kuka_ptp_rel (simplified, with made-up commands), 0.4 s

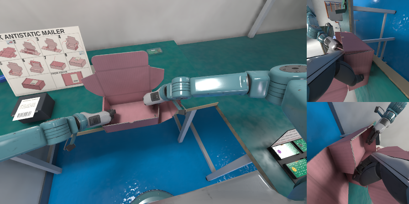R joints 77 42 -97 104 39 -35 -12, 537 -114 47, 57 -14 -81, 12 99 -9, 0, tips 16 41 123, 21 53 125, 3 52 125. L joints 70 48 -98 106 14 -18 -6, 522 112 36, 74 -5 -67, 7 100 -1, 9, tips 15 -37 123, 21 -61 124, 4 -60 124. Torso joints 298. Base. Head -14 52. Camera 144 -18 547, 60 -15 -78, -25 -97 0

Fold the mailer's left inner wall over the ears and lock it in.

R: GRIP(0.1)
L: PTP_REL {A1 2.58, A2 1.08, A3 -2.96, A4 -2.05, A5 2.18, A6 7.91, A7 -0.84}
L: GRIP(0.0)
L: SET_thumb({thumb_x 1.0, thumb_y -6.0, thumb_z -4.0})
L: SET_index({index_x 0.0, index_y 5.9, index_z -2.6})
L: SET_middle({middle_x -0.2, middle_y 6.0, middle_z -1.5})
